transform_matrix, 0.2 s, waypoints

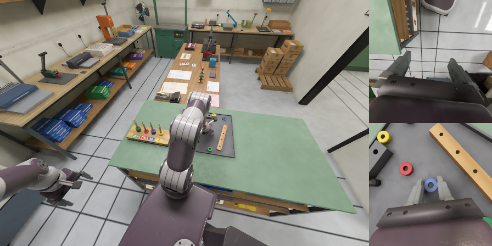R 33 -670 25, -27 -51 -82, -88 47 0, 35. L 434 13 212, 0 0 -100, -11 99 0, 94. Base. Head -65 50. Camera -26 -73 802, 27 -58 -77, -90 -43 0
right matrix: -0.383 -0.883 -0.273 0.033 -0.722 0.470 -0.507 -0.670 0.576 0.002 -0.817 0.025; gripper: 0.035
left matrix: -0.994 -0.114 -0.001 0.434 -0.114 0.994 -0.003 0.013 0.002 -0.003 -1.000 0.212; gripper: 0.094
base: 0.000 0.000 0.000
head: -1.131 0.873

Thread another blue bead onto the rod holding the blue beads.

right matrix: -0.380 -0.884 -0.274 0.048 -0.718 0.468 -0.515 -0.661 0.583 0.001 -0.813 0.072; gripper: 0.025
left matrix: -0.994 -0.105 -0.005 0.435 -0.105 0.994 0.005 0.013 0.004 0.005 -1.000 0.212
base: 0.000 0.000 0.001
head: -1.120 0.874
